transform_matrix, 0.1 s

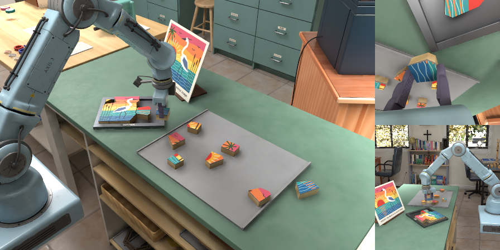R 593 -12 85, 0 0 -100, 80 60 0, 42. Base. Camera -91 -781 754, 58 56 -59, 69 -73 -1
matrix: -0.605 0.796 0.001 0.593 0.796 0.605 -0.002 -0.012 -0.002 -0.001 -1.000 0.085; gripper: 0.042
base: 0.000 0.000 0.000

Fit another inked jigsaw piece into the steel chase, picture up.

matrix: -0.722 0.692 -0.005 0.596 0.692 0.722 0.004 0.032 0.006 -0.001 -1.000 0.080; gripper: 0.032
